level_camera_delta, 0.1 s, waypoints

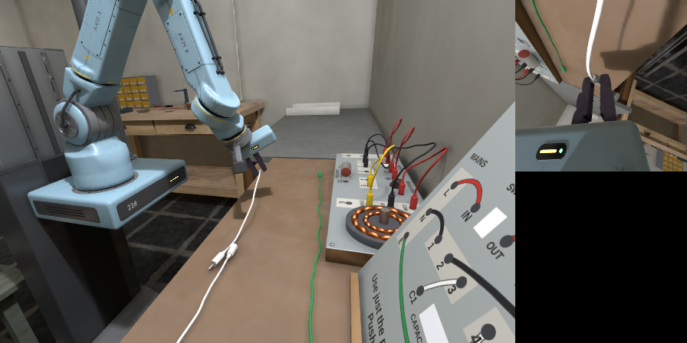R -17 219 594, 38 88 28, -90 43 -12, 11. Base. Camera 304, -2 35 94, 100 7 0

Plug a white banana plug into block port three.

R527484544483485486489 B500501500
